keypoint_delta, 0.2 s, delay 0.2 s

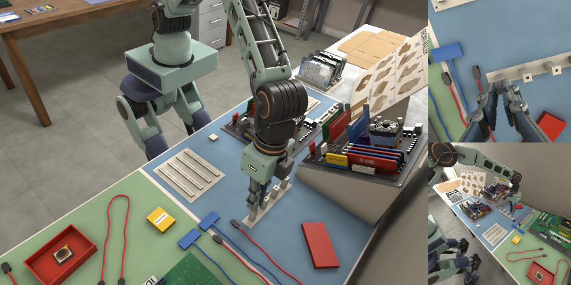R 125 551 392, 1 100 0, 68 0 73, 10. Base. Camera 630, 3 69 73, 100 -5 0

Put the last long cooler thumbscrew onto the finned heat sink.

R500491500507500507493500493 B500500500
